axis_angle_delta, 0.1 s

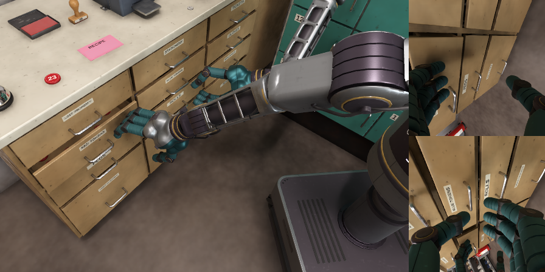R 665 -502 56, 83 -30 -46, -35 36 -87, 30, tips 0 -31 232, 37 28 235, 0 28 235, -37 28 235. L 901 -283 17, 58 -34 -74, -63 38 -68, 139, tips 0 85 232, 37 -84 234, 0 -83 235, -37 -83 235. Camera 794 364 899, -11 -60 -79, -99 11 6

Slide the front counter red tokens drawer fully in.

right position: 2.0 -1.4 -0.4; rotation: 0.31 0.92 0.22 0.1; gripper: 3.0; thumb: 0.0 0.0 0.0; index: 0.0 -0.1 0.0; middle: 0.0 -0.1 0.0; ring: 0.0 0.0 -0.1
left position: 1.0 -0.9 0.1; rotation: -0.34 -0.88 0.34 1.0; gripper: 14.0; thumb: 0.0 0.0 0.0; index: 0.0 -0.7 -0.1; middle: 0.0 -0.1 0.0; ring: 0.0 -0.1 0.0
